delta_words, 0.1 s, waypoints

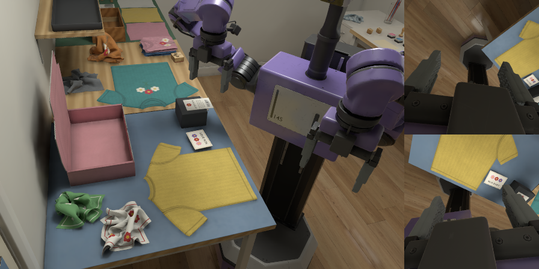R 55 500 831, 0 100 0, -83 0 56, 94. L 283 457 454, 0 100 0, -82 0 57, 94. Base. Camera 896, 5 64 76, 100 -7 0

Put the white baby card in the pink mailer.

R left 1 up 1 away 2 tipaway 0 L left 1 up 1 away 1 tipaway 0 B500500373
